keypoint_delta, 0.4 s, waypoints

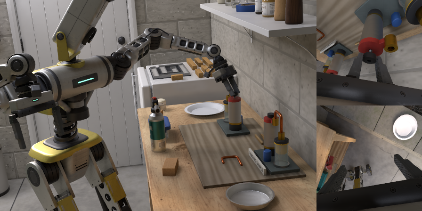R -358 426 1161, 16 97 -16, -72 1 -70, 110. L 302 567 1951, 38 86 -35, 68 0 73, 29. Base. Camera 772, -2 29 96, 100 8 0

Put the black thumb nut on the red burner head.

R500500500 L500506500493500493506500507 B500500500
